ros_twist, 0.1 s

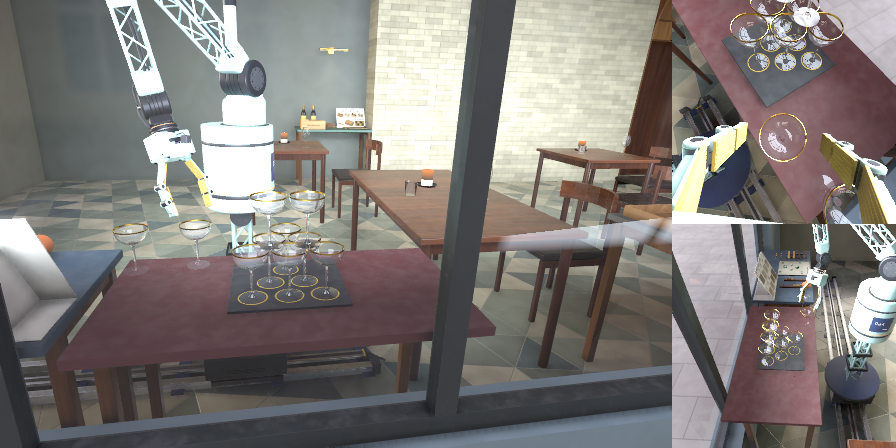R -134 -446 961, 29 -25 -92, -67 -74 0, 130. Base. Camera 90 -1791 1340, 17 93 -31, 98 -17 3

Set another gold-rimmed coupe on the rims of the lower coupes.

twist: {linear: {x: 0.000, y: 0.000, z: 0.000}, angular: {x: 0.00, y: 0.00, z: 0.00}}
gripper: {position: 0.130}
cmd_vel: {linear: {x: 0.000, y: 0.000}, angular: {z: 0.00}}
